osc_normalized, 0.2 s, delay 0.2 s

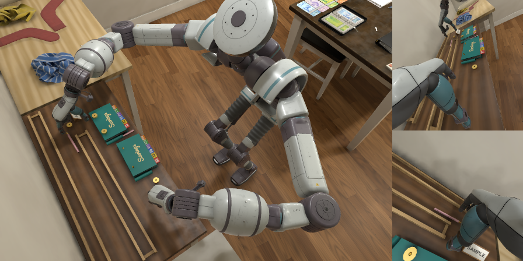R 834 -306 88, -7 1 -100, 100 -4 -7, 64, tips 22 0 154, 21 114 156, 9 54 93. L 717 246 88, 0 1 -100, -37 93 0, 83, tips 21 14 152, 21 -124 154, 9 -54 93. Camera 874 633 1218, -34 -43 -83, -80 60 1

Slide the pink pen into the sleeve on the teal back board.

[0.000, -0.001, -0.027, 0.001, 0.110, 0.000, 0.08, 0.000, 0.011, 0.001, 0.001, -0.015, 0.001, 0.000, 0.000, 0.000, 0.000, 0.000, 0.000, 0.000, 0.000, 0.000, -0.39, 0.000, 0.000, 0.000, 0.000, 0.000, 0.000, 0.000, 0.000, 0.000]
